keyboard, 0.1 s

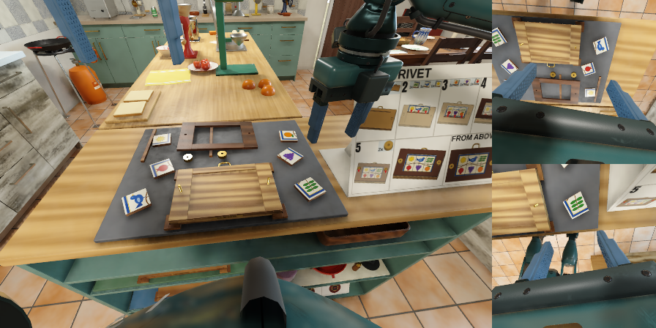R 158 200 295, 0 100 0, 97 1 25, 69. L -148 66 278, 0 100 0, -100 0 6, 110. Base. Camera 404, 0 69 73, 100 0 0

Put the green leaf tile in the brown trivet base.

R> d1 f22 w4 q3
